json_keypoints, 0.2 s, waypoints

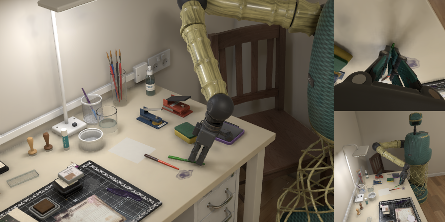R 599 95 24, 31 -13 -94, 37 93 -1, 4. Camera 744 1540 1073, -3 -86 -51, -100 5 -3
{"arm": {"points": [561.9, 110.4, 137.2, 594.9, 83.4, 24.4, 603.8, 106.0, 24.2]}}

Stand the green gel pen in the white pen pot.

{"arm": {"points": [562.9, 110.2, 138.9, 596.7, 84.7, 26.2, 604.1, 103.3, 26.0]}}
